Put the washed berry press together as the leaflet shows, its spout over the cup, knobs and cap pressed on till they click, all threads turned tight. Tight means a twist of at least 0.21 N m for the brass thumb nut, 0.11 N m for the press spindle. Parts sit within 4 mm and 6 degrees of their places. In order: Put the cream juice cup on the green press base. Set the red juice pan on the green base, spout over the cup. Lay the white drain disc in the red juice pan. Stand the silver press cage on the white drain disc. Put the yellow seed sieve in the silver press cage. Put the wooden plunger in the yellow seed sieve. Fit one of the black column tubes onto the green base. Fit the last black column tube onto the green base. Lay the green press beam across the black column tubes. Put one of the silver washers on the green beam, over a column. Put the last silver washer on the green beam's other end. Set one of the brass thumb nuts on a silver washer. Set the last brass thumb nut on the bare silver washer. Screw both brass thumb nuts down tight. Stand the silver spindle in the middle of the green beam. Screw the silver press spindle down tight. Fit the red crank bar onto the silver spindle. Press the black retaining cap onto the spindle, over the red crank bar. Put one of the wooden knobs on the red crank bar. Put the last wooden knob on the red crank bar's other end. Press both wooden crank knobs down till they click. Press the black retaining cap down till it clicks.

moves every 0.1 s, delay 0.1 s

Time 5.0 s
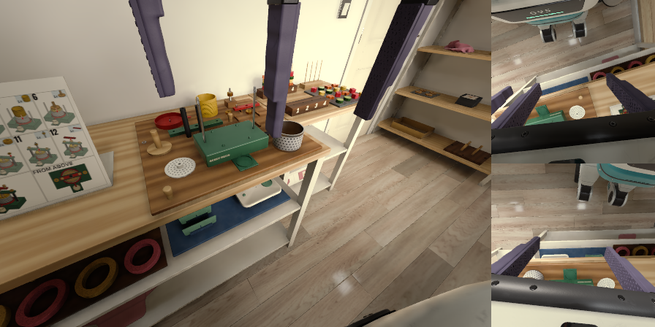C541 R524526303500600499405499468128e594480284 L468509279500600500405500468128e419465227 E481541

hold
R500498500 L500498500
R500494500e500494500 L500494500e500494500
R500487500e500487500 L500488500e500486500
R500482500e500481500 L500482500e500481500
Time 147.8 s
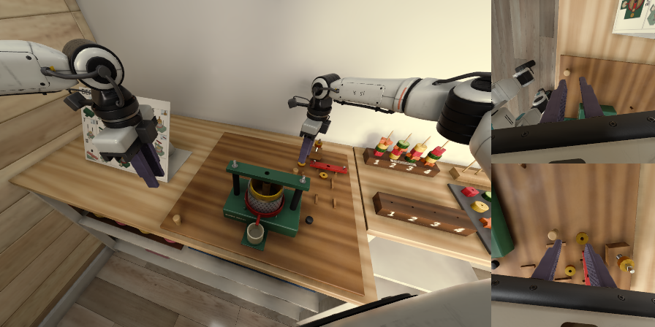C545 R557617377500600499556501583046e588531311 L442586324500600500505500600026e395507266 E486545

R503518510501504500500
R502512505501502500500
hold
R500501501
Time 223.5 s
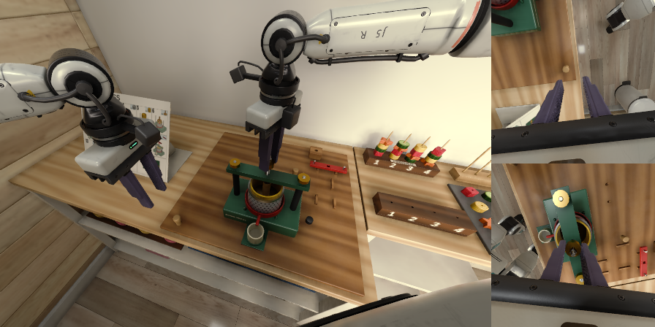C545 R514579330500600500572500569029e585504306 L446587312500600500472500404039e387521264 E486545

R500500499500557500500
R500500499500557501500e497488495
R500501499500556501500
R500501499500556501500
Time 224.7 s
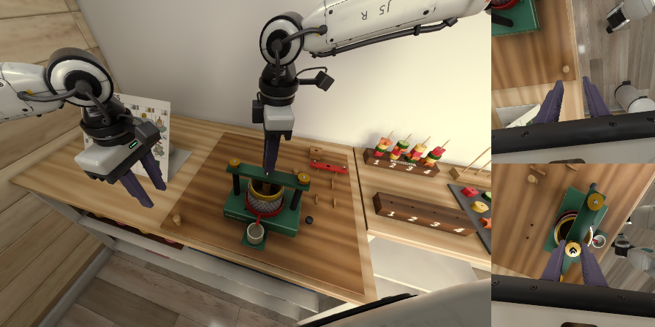C545 R514580330500600500497500400038e578489299 L446587312500600500472500404039e387521264 E486545

hold
hold
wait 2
R500499500500476500500
R500499500500452500500
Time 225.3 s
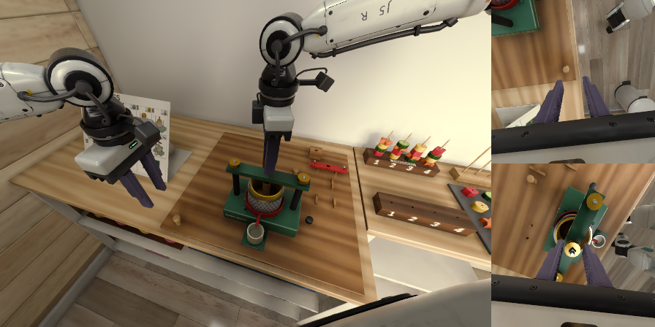C545 R514580330500600500503500400038e579490300 L446587312500600500472500404039e387521264 E486545

R500500501500444500500
R500501501500444500500
R500500500500444500500e504510505
R500500500500443500500
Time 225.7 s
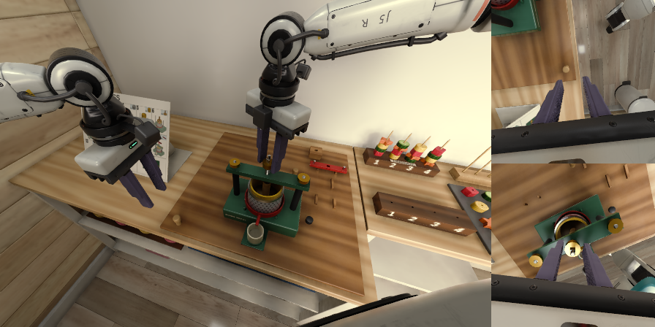C545 R514580330500600500577500437038e582496303 L446587312500600500472500404039e387521264 E486545

R500500500500443500500
R500500500500444500500
R500500500500444500500
R500500500500443499500e502508503
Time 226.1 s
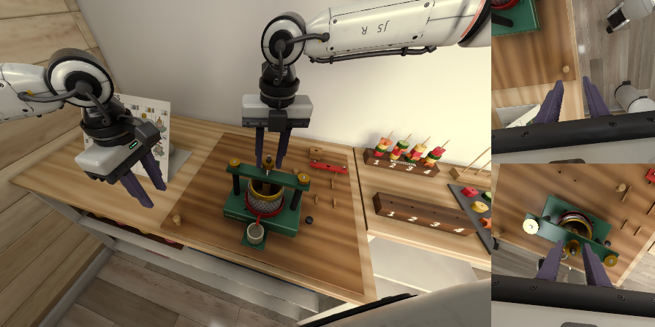C545 R514580330500600500598500519038e584502305 L446587312500600500472500404039e387521264 E486545

R500500500501443500500
R499500500500444500500
R500500500500444499500e501508503
R500500500500444500500
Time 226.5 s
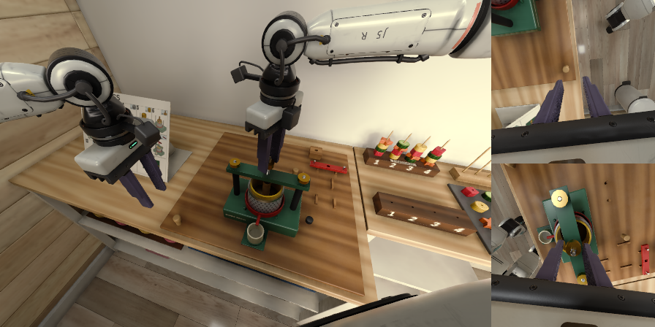C545 R514579330500600500549500587038e585505306 L446587312500600500472500404039e387521264 E486545

R500500500500443500500
R501501500500443499500e501507503
R500501500500444499500
R500500500500447500478
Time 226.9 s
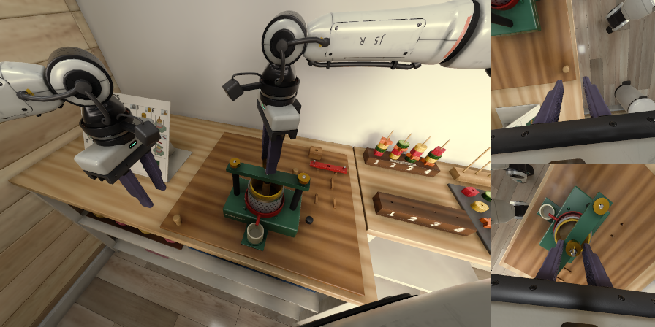C545 R514580330500600500464500593038e586509308 L446587312500600500472500404039e387521264 E486545

R500500500500466500500
R500500500500486500500
hold
R500500499500501500500
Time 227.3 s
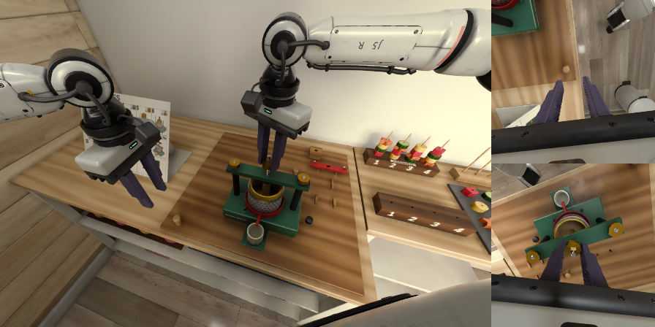C545 R514580330500600500429499570029e586511308 L446587312500600500472500404039e387521264 E486545

R500500499500503500500
R500500499499507500500
R500500499499526500500e498493498
R500500499500546500500
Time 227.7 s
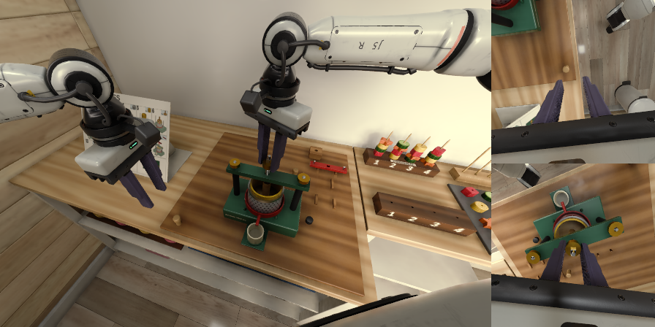C545 R514580330500600500437500577029e586510307 L446587312500600500472500404039e387521264 E486545

R500500499500555500500
R500500499500556500500
R500500500500556501500e498490497
R500500500500557501500
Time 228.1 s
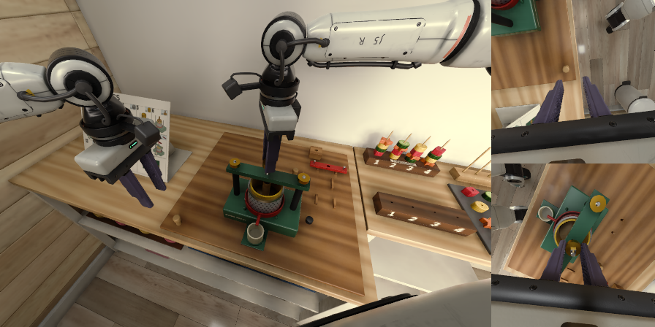C545 R514580330500600500514500599029e585506306 L446587312500600500472500404039e387521264 E486545

R500500500500557500500
R500500500500557501500
R500500500500557501500e498489495
R500500500500556500500
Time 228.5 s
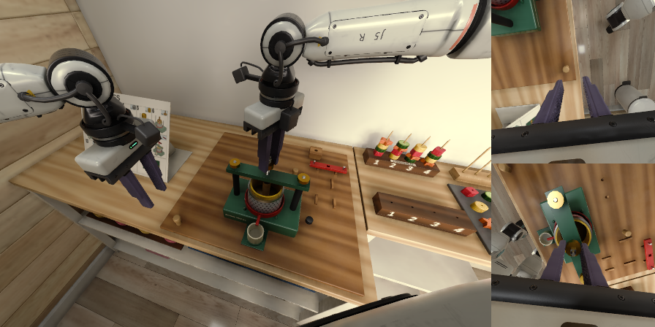C545 R514580330500600500585500552029e584502305 L446587312500600500472500404039e387521264 E486545

R500501500500556500500
R500501500500557501500
R500501500500557501500e496487495
R500501500500556500500
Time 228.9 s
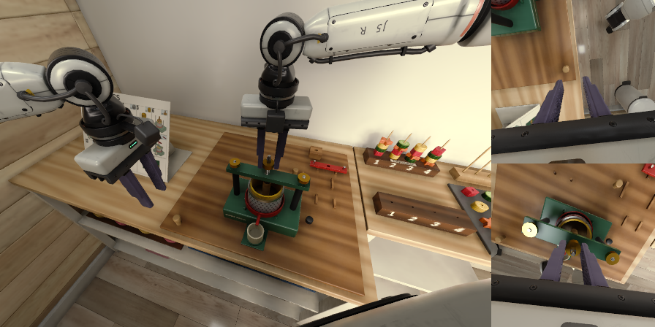C545 R514580330500600500595500468029e582497303 L446586312500600500472500404039e387521264 E486545

R500501500500556500500
R501501500500557501500
R501501499500557501500
R501501499500552500510e493486492
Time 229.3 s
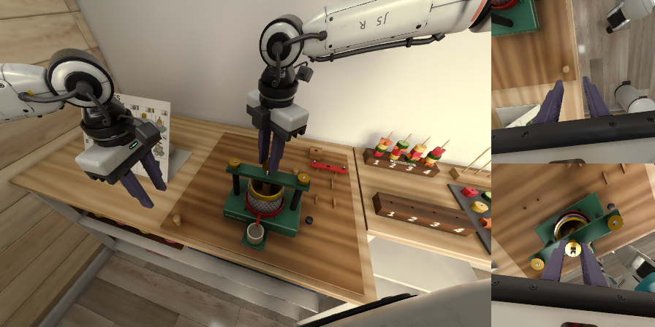C545 R514580330500600500536500407029e580493301 L446587312500600500472500404039e387521264 E486545

R501501499500532500509
R501500499500511500500
hold
hold
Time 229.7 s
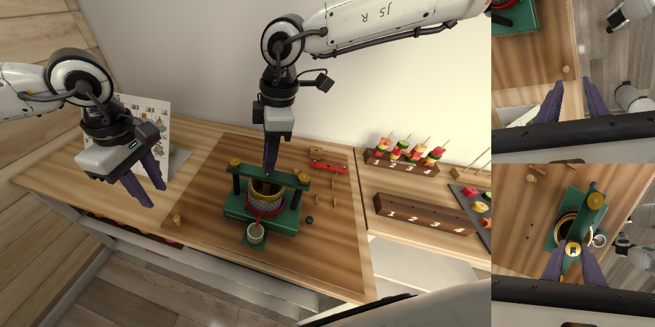C545 R514580330500600500497500400038e579490299 L446587312500600500472500404039e387521264 E486545

hold
hold
hold
R500500500500476500500
R500500500500452499500
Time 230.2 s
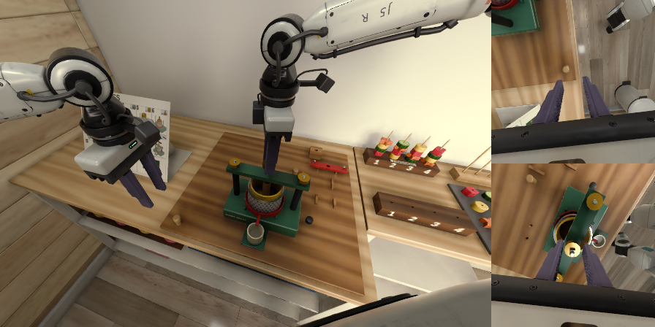C545 R514580330500600500503500400038e580491300 L446587312500600500472500404039e387521264 E486545

R500501501500444500500
R500500501500443500500
R500500500500443500500
R500500500500444500500e504509504
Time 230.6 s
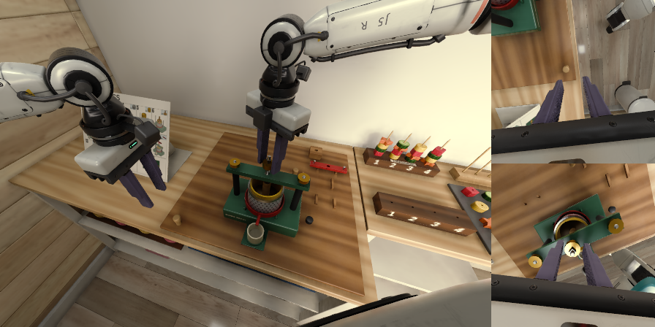C545 R514580330500600500578500437038e582497303 L446587312500600500472500404039e387521264 E486545

R500500500500444500500
R500500500500444500500
R500500500500443500500
R500500500500443500500
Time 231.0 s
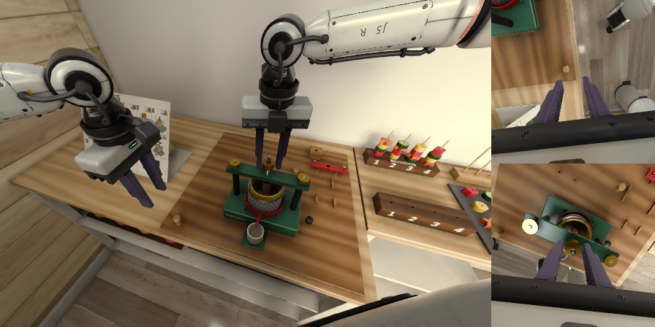C545 R514580330500600500598500519038e584502305 L446587312500600500472500404039e387521264 E486545

R499500500500444500500e502507503
R500500501501444500500
R500500500500443500500
R500501500500443499500
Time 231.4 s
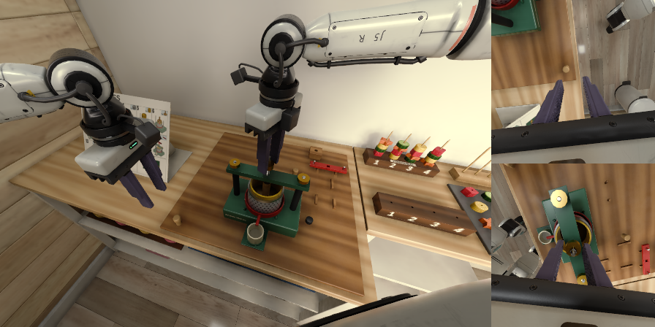C545 R514580330500600500549500587038e585506307 L446587312500600500472500404039e387521264 E486545

R500501500500444500500e501507502
R500500500500444500500
R500499500500444500500
R500500500500447499478
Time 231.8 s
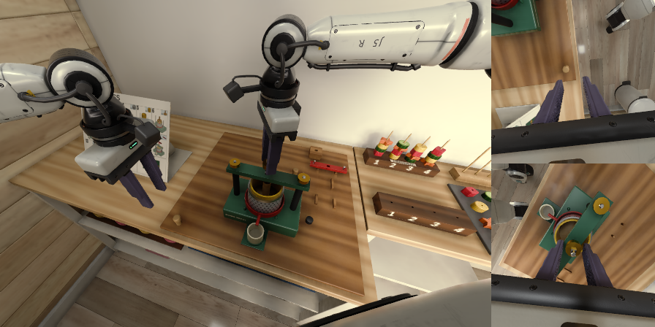C545 R514580330500600500465499594038e586510308 L446587312500600500472500404039e387521264 E486545

R500501500500465499500
R500500500500486500500
hold
R500500500500501500500
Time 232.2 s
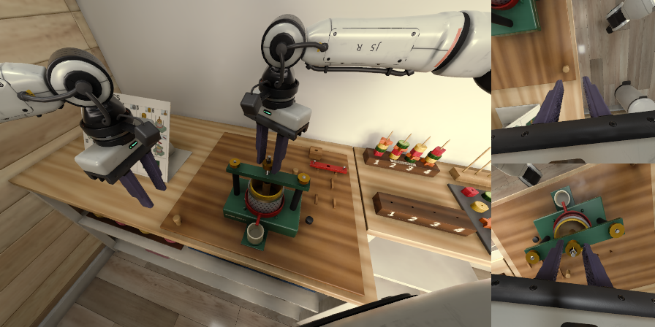C545 R514580330500600500429500570035e586512308 L446587312500600500472500404039e387521264 E486545

R500500499500503500500
R500500499500507500500e499496499
R500500499500525500500
R500501499500546500500
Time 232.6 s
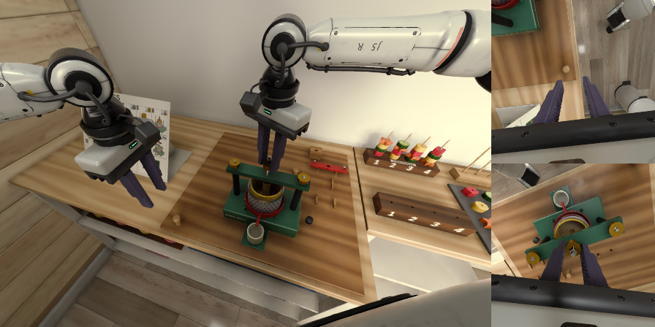C545 R514580330500600500437500578029e586510308 L446587312500600500472500404039e387521264 E486545

R500501500500555500500e498490497
R500501500500557501500
R500501500500557501500
R500501500500556501500
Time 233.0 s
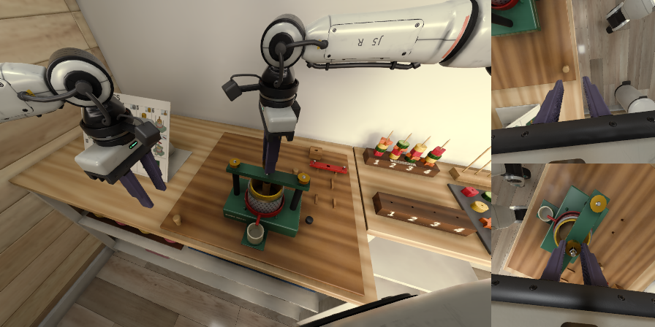C545 R514580330500600500515500599029e585507307 L446587312500600500472500404039e387521264 E486545

R500501500500556501500e498490497
R500501500500557500500
R500501500500557500500
R500501500500556501500
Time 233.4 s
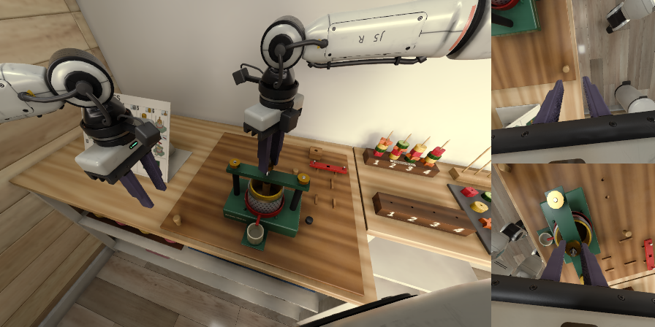C545 R514581330500600500579500561029e584504306 L446587312500600500472500404039e387521264 E486545

R500501500500556501500e497489495
R500501500500557500500
R500501500500557500500
R500501500500556501500
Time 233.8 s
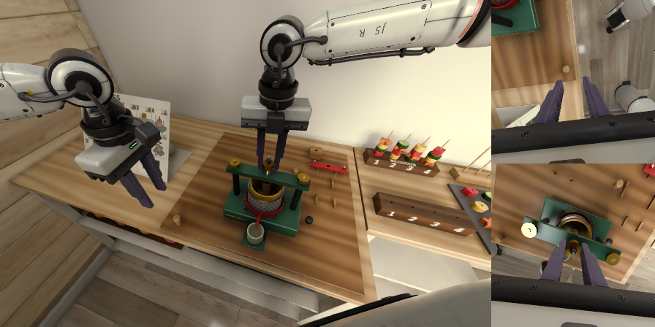C545 R514581330500600500595500468029e582498304 L446587312500600500472500404039e387521264 E486545

R500501500500556500500e495487494
R500501500500557500500
R501501499500557500500
R501501499500552500510
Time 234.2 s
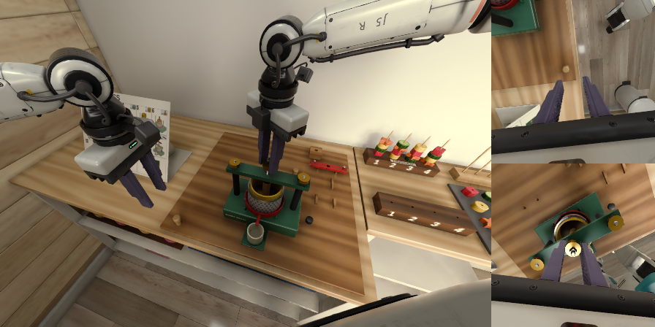C545 R514581330500600500537500407029e580493301 L446587312500600500472500404039e387521264 E486545

R501501499500532500509
R501501499500511500500
hold
hold
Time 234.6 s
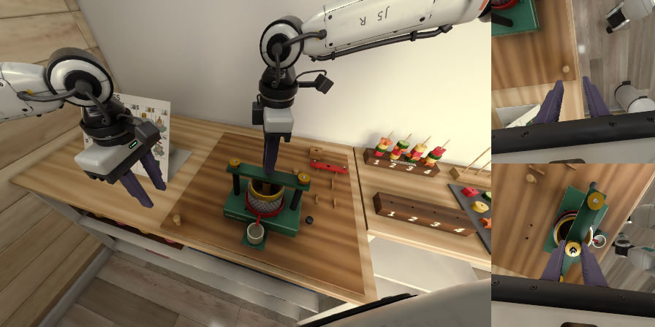C545 R514581330500600499497499400038e579491300 L446587312500600500472500404039e387521264 E486545

hold
hold
hold
R500500501500476500500
R499500501500452500500
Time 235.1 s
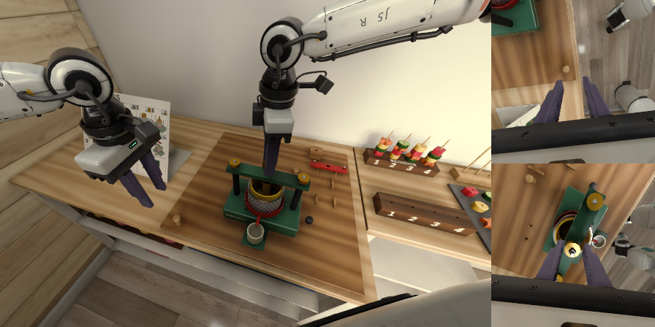C545 R514581330500600500503500400038e580492301 L446587312500600500472500404039e387521264 E486545

R500500500500444500500e505510505
R500500500501443500500
R500500500501443500500
R500500500500444500500
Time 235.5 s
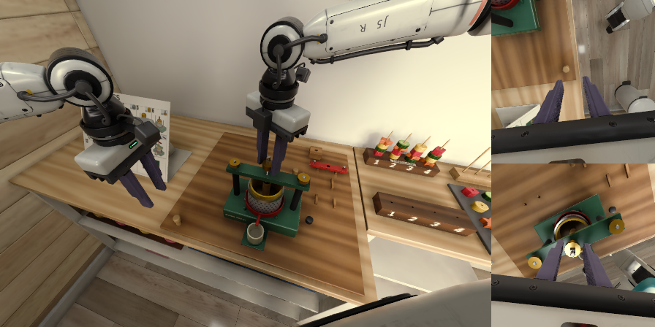C545 R514581330500600500578500437038e583497303 L446587312500600500472500404039e387521264 E486545

R500500500500444499500
R500500500500444499500e502509504
R500500500500443500500
R500500500500443500500
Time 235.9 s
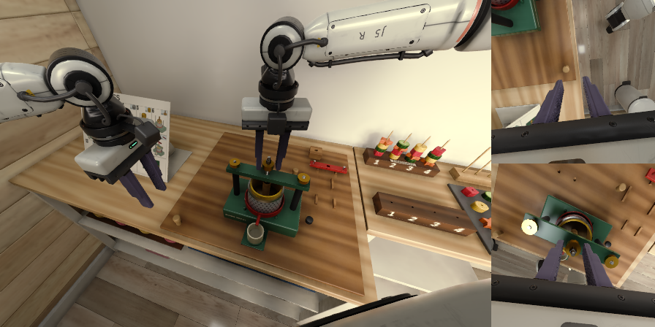C545 R514581330500600500598500519038e584502305 L446587312500600500472500404039e387521264 E486545

R500500500500444500500
R500500500500444500500e501507503
R500500500500443499500
R500500500500443499500
